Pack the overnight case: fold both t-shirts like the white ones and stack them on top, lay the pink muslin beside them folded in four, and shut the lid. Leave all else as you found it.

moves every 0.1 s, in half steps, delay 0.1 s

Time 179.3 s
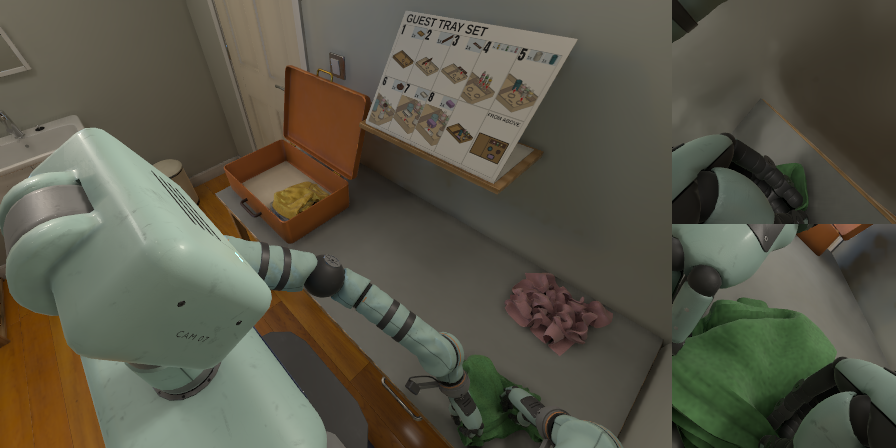C546 R585703295500600500476500597007t513530603i518549604m503550604e537663229 L557705290503600496440505580002t513468603i518452604m504453603e485637345

Rt499492502i500507502m500506502 Lt499507502i500495502m500494503
Rt500497501i500502501m500501502 Lt499503502i500497502m500497503
Rt501508498i500497499m500500501 L499504499t500495499i500501500m500499501
Rt502520493i500489496m500495499 Lt502484494i500508497m500504499
Rt503525489i500486494m500494497 L499504499t500502500i500498501m500498501
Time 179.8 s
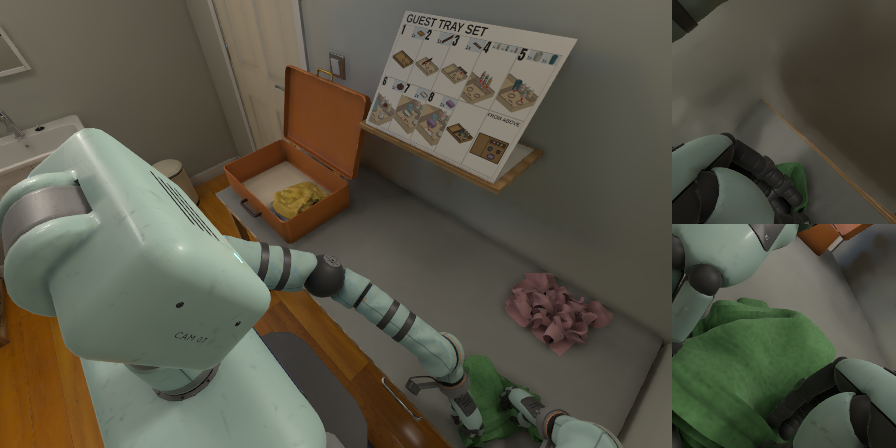C546 R585703295500600500476500597009t513529604i517550604m504551604e537663229 L557705290503600496440505580005t513469604i517452605m504452604e485637345

Rt503523488i499485493m500493497 Lt499505502i500496502m500499502
Rt504527483i498481490m500491496 Lt500494498i500502499m500500501
Rt505527483i499480490m501491496 Lt502480492i500510496m500504499
Rt505527483m501491496 L500504500t503474487i499515493m500507497
Rt505527483i499479490m501490496 Lt504474485i499517492m500508496
